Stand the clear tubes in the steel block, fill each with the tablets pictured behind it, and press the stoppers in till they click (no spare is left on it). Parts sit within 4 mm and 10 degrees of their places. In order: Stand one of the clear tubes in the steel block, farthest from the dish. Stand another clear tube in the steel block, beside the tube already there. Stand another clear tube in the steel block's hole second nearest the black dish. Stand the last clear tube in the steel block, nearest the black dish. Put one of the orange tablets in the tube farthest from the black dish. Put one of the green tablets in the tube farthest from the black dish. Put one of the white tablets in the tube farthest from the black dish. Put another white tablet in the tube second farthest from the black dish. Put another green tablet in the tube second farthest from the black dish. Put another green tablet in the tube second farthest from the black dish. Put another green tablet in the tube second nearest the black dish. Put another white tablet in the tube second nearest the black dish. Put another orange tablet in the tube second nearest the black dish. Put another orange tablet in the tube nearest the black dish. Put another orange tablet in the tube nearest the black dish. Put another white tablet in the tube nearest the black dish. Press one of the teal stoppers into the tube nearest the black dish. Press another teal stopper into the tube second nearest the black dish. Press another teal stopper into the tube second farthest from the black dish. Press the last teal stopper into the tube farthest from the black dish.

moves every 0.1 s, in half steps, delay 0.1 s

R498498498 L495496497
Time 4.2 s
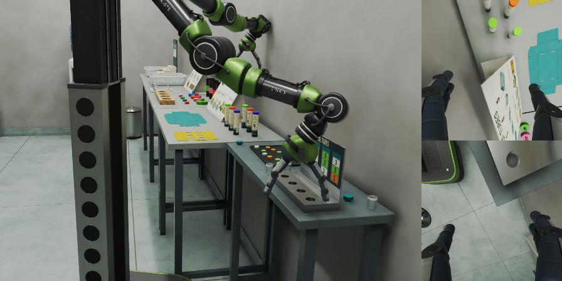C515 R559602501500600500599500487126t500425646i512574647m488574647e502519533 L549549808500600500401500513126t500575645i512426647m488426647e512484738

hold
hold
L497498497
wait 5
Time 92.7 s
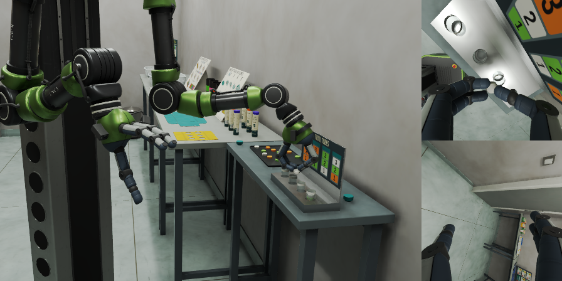C515 R475567432565554446542416466126t500425646i512574647m488574647e383551508 L569603542505600497585494448007t500512629i512489630m488487631e470555581

L501508475498500498500
hold
hold
hold
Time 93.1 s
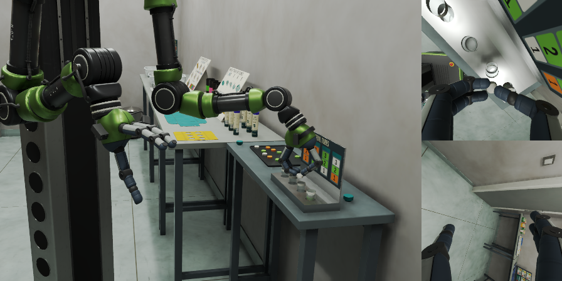C515 R475566432565554446542416466126t500425646i512574647m488574647e383550508 L570604539506600496585493448007t500512629i512489630m488487631e471555580

hold
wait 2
L505508511
L511518520
L511526524i500500501m500504497
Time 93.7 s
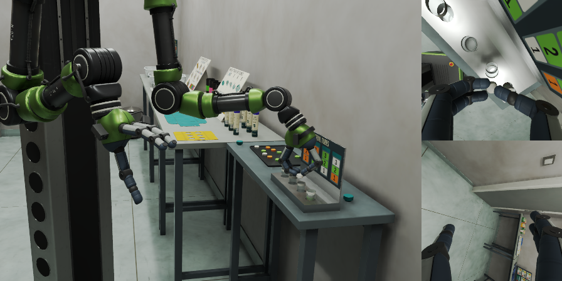C515 R475567432565554446542416466126t500425646i512574647m488574647e383551508 L570605540506600496585493448007t500512629i512489630m488487631e471555580

L510526518
L505522511
L501516504t500498499
L498510500m500503499
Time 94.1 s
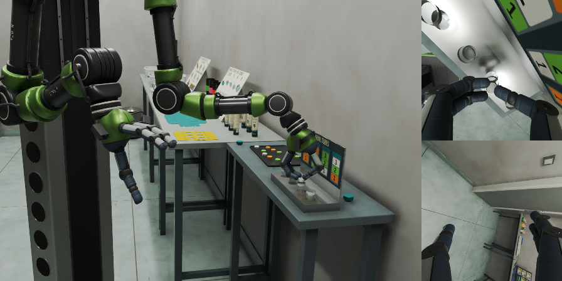C515 R475567432565554446542416466126t500425646i512574647m488574647e383551508 L572610543506600496585493448007t500512629i512489631m488488630e472555580

Li500501499
hold
hold
Lm500501500
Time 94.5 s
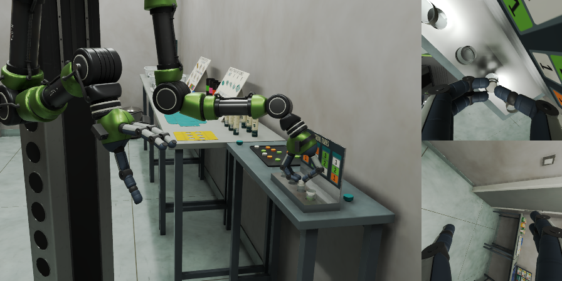C515 R475566432565554446542416466126t500425646i512574647m488574647e383550508 L572611542506600496585493448007t500512629i512488631m488489630e471555580

Lt500499500i500501500
L498496502t500501500i500499500m500499500
Lt500502500i500497500m500498500
Lt500504500i500496500m500496500
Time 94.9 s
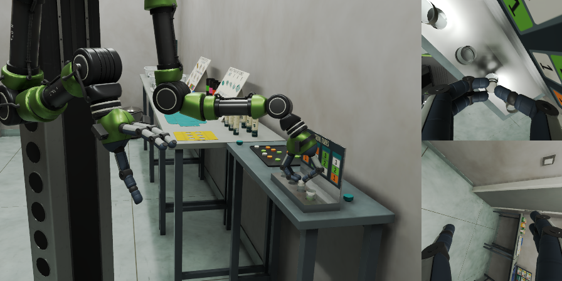C515 R475567432565554446542416466126t500425646i512574647m488574647e383551508 L572611543506600496585493448007t500513629i512488631m488488630e471555580

Lt500510500i500490500m500490500
Lt500511500i500489499m500489500
Li500492499
hold
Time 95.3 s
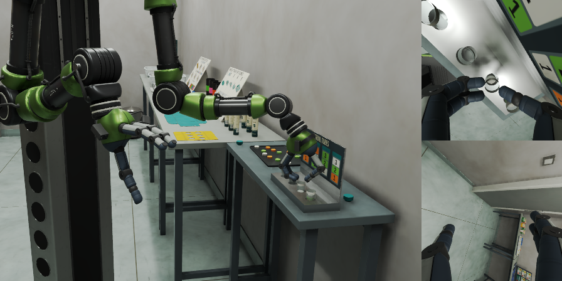C515 R475566432565554446542416466126t500425646i512574647m488574647e383551508 L572610543506600496585493448027t500523629i512478631m488479630e471555580

Lt500502500
L498498500
L498490500
L497480503
L490476519500498500500
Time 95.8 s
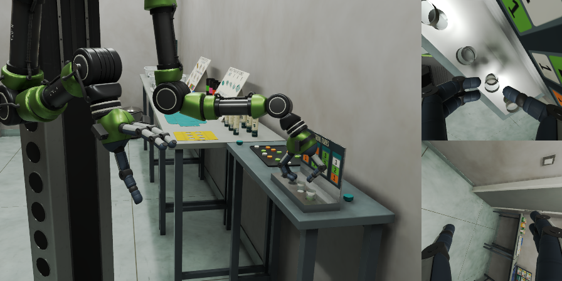C515 R475566432565554446542416466126t500425646i512574647m488574647e383550508 L572610543506600496585493448033t500526630i512475631m488476630e471555580

L480478541500494500500
L468488570500490500500
L459496595502486500500
L455502612502484500500
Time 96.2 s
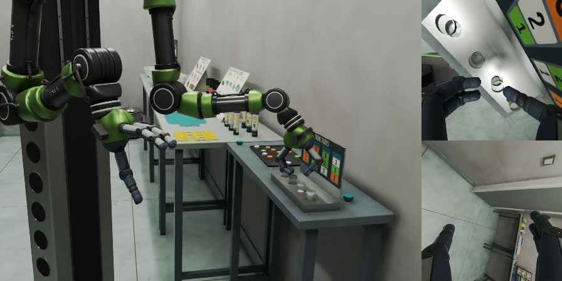C515 R475567432565554446542416466126t500425646i512574647m488574647e383550508 L569607550506600497587493451033t500526630i512475631m488476630e465556583

L453504623502482500500
L456504628500480500500
L463502631500480500500
L474502633500478500500
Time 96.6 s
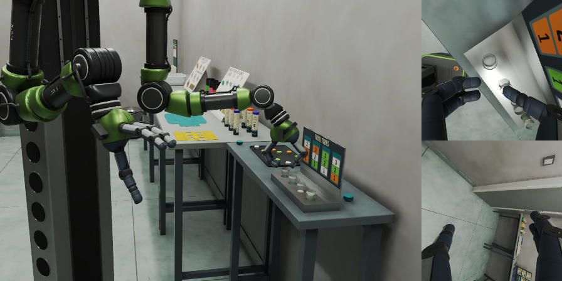C515 R475566432565554446542416466126t500425646i512574647m488574647e383551508 L561607571507600497592493460033t500526630i512475631m488476630e454555583

L484504632502478500500
L496508634502476502500
L507514634502476502500
L521516633500476502500
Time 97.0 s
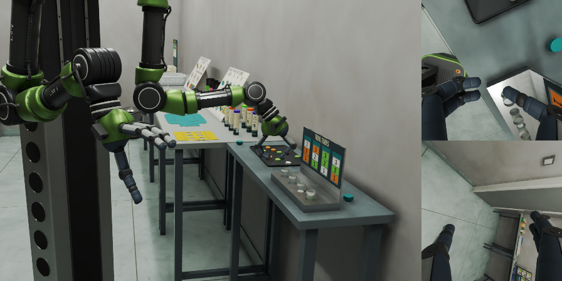C515 R475566432565554446542416466126t500425646i512574647m488574647e383551508 L559608593507600498596493473033t500526630i512475631m488476630e455555581

L530516631502476502500
L538514627502476502500
L539512623502476500500
L534508609500480498500
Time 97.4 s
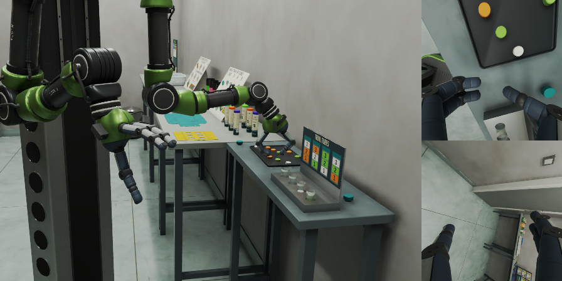C515 R475566432565554446542416466126t500425646i512574647m488574647e383551508 L564611615506600499599494487033t500526630i512475631m488476630e466556584

L526506591500484498500
L514512563502488498500
L506520538
L501518516502496500500
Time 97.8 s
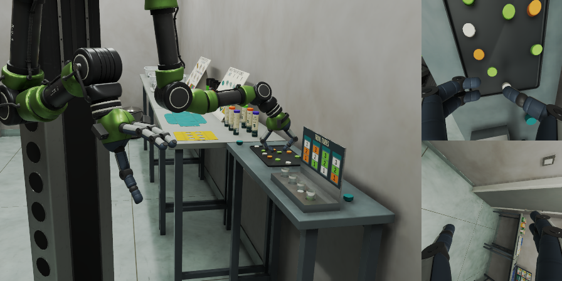C515 R475566432565554446542416466126t500425646i512574647m488574647e383551508 L569613630507600499600493496033t500526630i512475631m488476630e472555588

L499510506
hold
hold
hold
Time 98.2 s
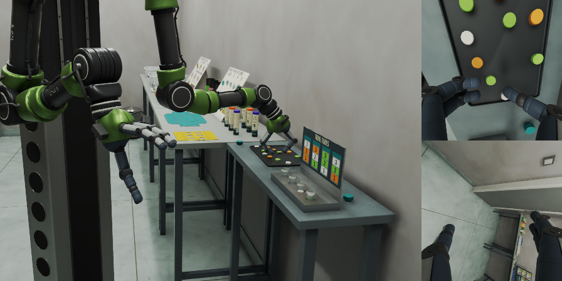C515 R475566432565554446542416466126t500425646i512574647m488574647e383551508 L569616631507600500600493497033t500526630i512475631m488476630e473555589

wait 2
L498518498t500495500i500505500m500505500
L498534498
L498540498t500495500i500505500m500505500
L498528500t500495500i500505500m500505500
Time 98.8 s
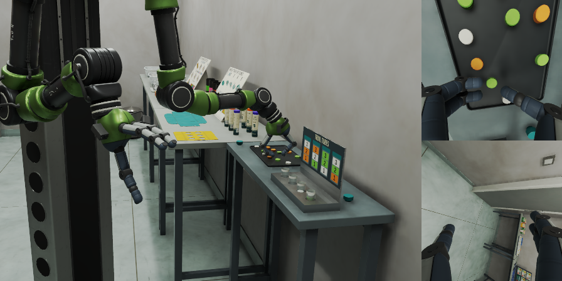C515 R475566432565554446542416466126t500425646i512574647m488574647e383551508 L569620631507600500600493497024t500521629i512480630m488480630e473555589

L498514500t500495500i500505500m500505500
Lt500495500i500505500m500505500
Lt500495500i500505500m500505500
Lt500495500i500505500m500505500
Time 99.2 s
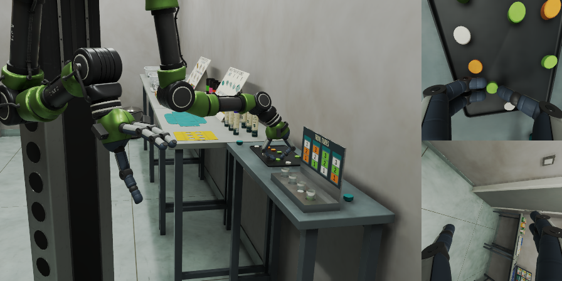C515 R475566432565554446542416466126t500425646i512574647m488574647e383551508 L569622631507600500600493497012t500515629i512486631m488486631e473555589

Lt500495500i500505500m500505500
Lt500499500i500501500m500501500
Lt500499499i500501499m500501499
Lt500498498i500502498m500502498
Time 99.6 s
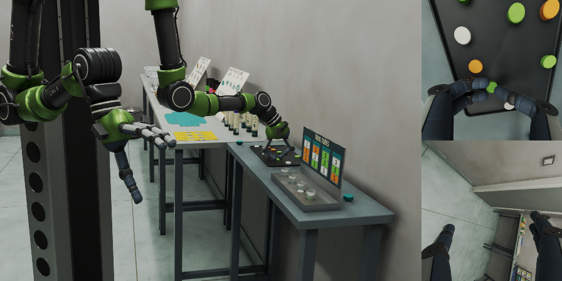C515 R475566432565554446542416466126t500425646i512574647m488574647e383551508 L569622631507600500600493497007t500512629i512488631m488488631e473555589

L498494500
L500486498t500497499i500503499m500503499
L501474487500504500500
L506468470500508500500
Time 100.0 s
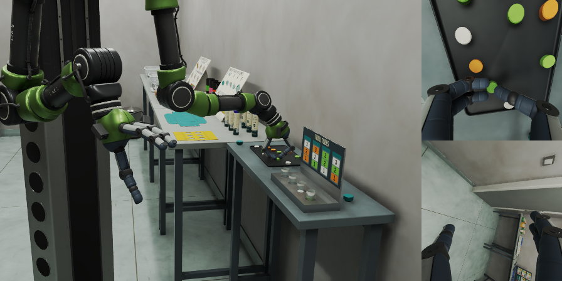C515 R475566432565554446542416466126t500425646i512574647m488574647e383551508 L569620631507600500600493497007t500512629i512488631m488488631e473555589

L510466443500514502500
L511466418500518502500
L502468395500522502500
L488472386500522502500
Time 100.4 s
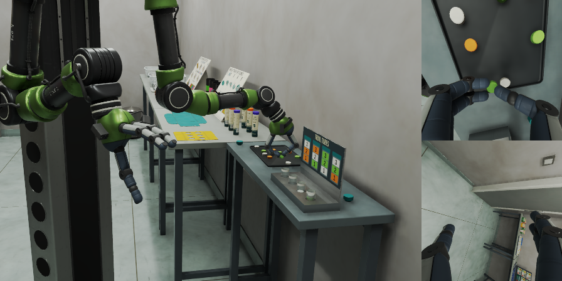C515 R475566432565554446542416466126t500425646i512574647m488574647e383551508 L571615619506600500599494487007t500512629i512488631m488488631e471555587

L464474383502522502500
L445474387502524502500
L439472388500526500500
L448470391496530501500
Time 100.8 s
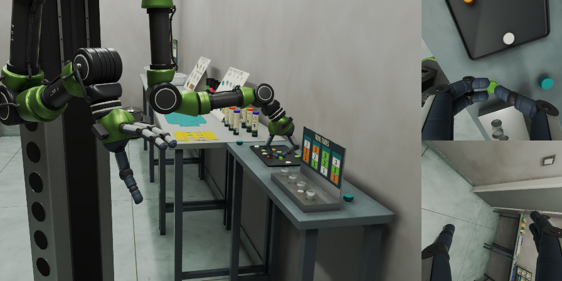C515 R475566432565554446542416466126t500425646i512574647m488574647e383551507 L564610599505600501596495473007t500512629i512488631m488488631e460556582

L473472385494528501500
L500474379497526503500
L524478376498520502500
L538480375500516502500
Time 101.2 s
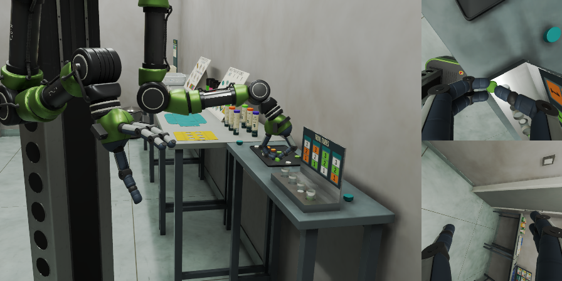C515 R475566432565554446542416466126t500425646i512574647m488574647e383551508 L562606579504600499591496459007t500512629i512488631m488488631e457555583

L541482377500512500500
L536484375500510500500
L529488377498510498500
L519490379497510497500
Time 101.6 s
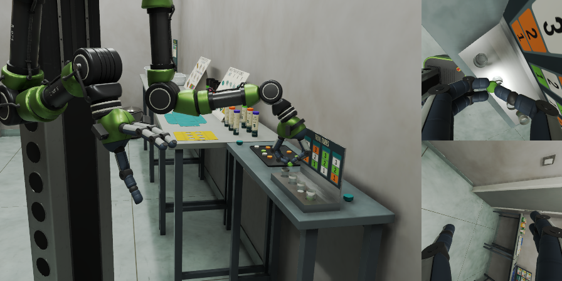C515 R475566432565554446542416466126t500425646i512574647m488574647e383551508 L568603558503600499588497453007t500512629i512488631m488488631e466556582

L510494394495510497500
L503498409495510497500
L501506436495508497500
L497510460
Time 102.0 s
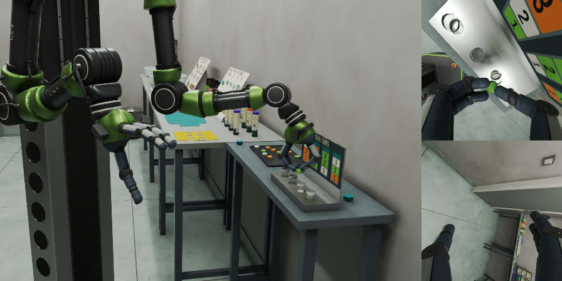C515 R475567432565554446542416466126t500425646i512574647m488574647e383551508 L570603542505600497585494448007t500512629i512488631m488488631e471555580

L498510480
hold
hold
hold
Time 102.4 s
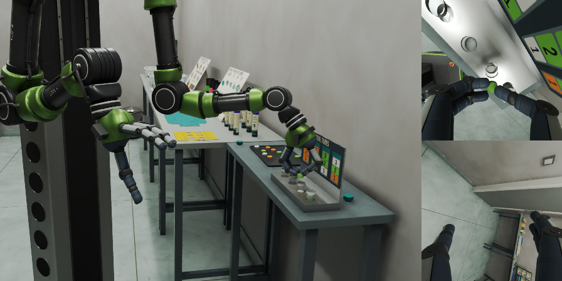C515 R475567432565554446542416466126t500425646i512574647m488574647e383550508 L570605539506600496585493447007t500512629i512488631m488488631e471555580

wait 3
L503508512t500496498i500502499
L509518521
L511526522
L510526516
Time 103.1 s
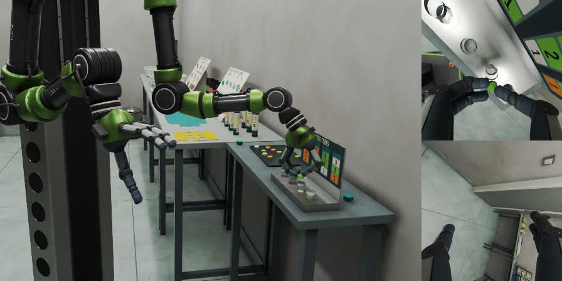C515 R475566432565554446542416466126t500425646i512574647m488574647e383551508 L571606541505600496585493447007t500512629i512488631m488488631e471555580

L504522509
L499516504
L498510502
hold
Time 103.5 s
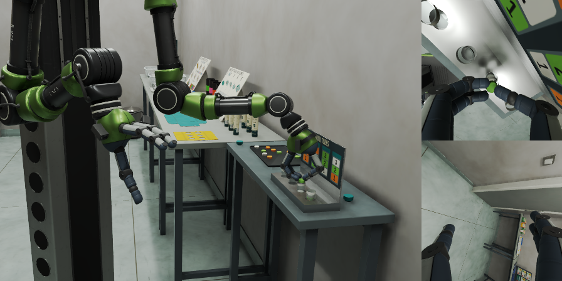C515 R475567432565554446542416466126t500425646i512574647m488574647e383551508 L572610542506600496585493448007t500512629i512488631m488488631e472555580

L498500500
hold
hold
Lt500498499i500501500m500501500
Lt500499500i500501500m500501500
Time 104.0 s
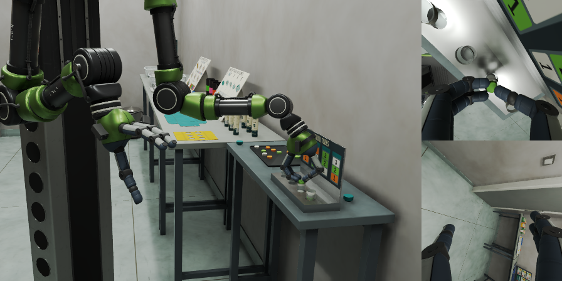C515 R475567432565554446542416466126t500425646i512574647m488574647e383551508 L572611542506600496585493447007t500512629i512488631m488488631e472555580

Lt500502500i500498500m500498500
Lt500503500i500497500m500497500
Lt500505500i500495500m500495500
Lt500512500i500489500m500488500
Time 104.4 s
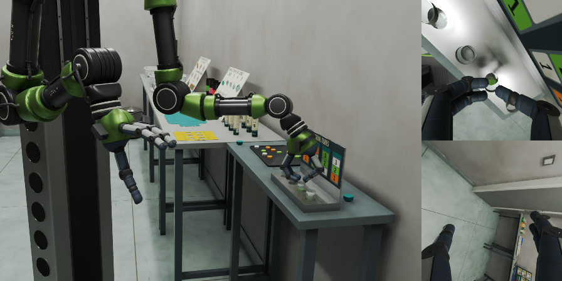C515 R475566432565554446542416466126t500425646i512574647m488574647e383550508 L572611542506600496585493447012t500515630i512485631m488486631e472555580

hold
hold
hold
hold
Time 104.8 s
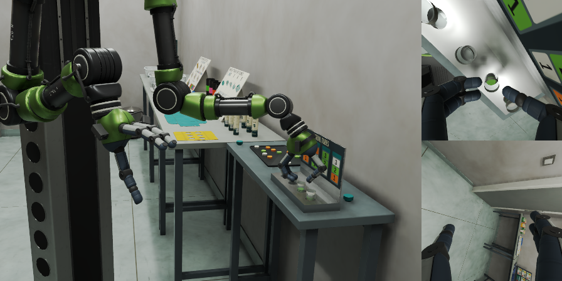C515 R475566432565554446542416466126t500425646i512574647m488574647e383551508 L572611542506600496585493447032t500525630i512476631m488475631e472555580

L498492500
L498482500
L494466511
L488452527500502498500
L479438552502502498500
